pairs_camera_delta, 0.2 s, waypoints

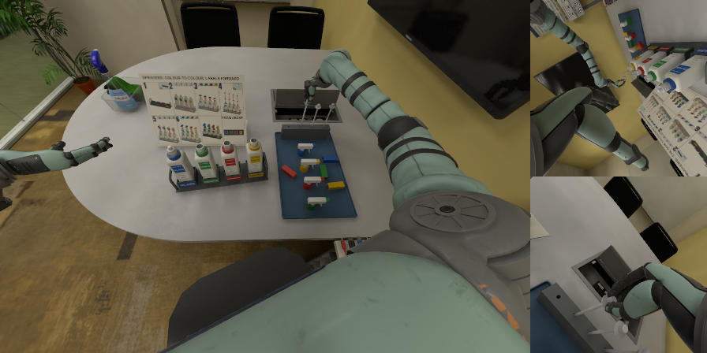R 178 -316 728, -3 54 84, -16 -83 53, 4, tips 13 30 104, 20 47 105, 5 45 105. L -408 -72 397, -4 -60 80, -100 1 -5, 81, tips 13 10 103, 18 -89 104, 3 -90 105. Base. Head -24 53. Camera 649, 3 -54 -84

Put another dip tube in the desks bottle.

R: position x=-4 y=-22 z=-40 rotation rx=+0.0 ry=+0.0 rz=+0.1 grip=-4 thumb thumb_x=+1 thumb_y=+7 thumb_z=-2 index index_x=-2 index_y=-6 index_z=-2 middle middle_x=+0 middle_y=-3 middle_z=-2 | L: position x=+0 y=+0 z=+0 rotation rx=+0.1 ry=+0.0 rz=+0.0 thumb thumb_x=+0 thumb_y=+0 thumb_z=+0 | base forward=+0 left=+0 turn_left=+0.0
